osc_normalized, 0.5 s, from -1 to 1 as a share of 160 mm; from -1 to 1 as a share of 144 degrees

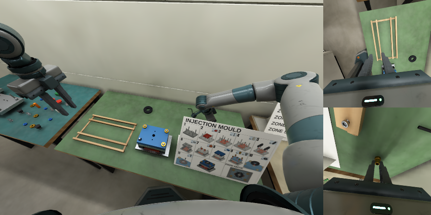R 539 -430 890, -2 -57 -82, 100 -3 0, 17. L 475 358 1197, 0 0 -100, 94 -33 0, 33. Base. Camera 134 -7 1542, 67 -7 -74, -10 -100 0

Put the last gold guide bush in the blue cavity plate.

[0.044, 0.297, 0.266, 0.082, -0.002, 0.000, 1.00, 0.105, -0.255, -0.081, 0.012, 0.082, 0.123, 0.39, 0.000, 0.000, 0.000]
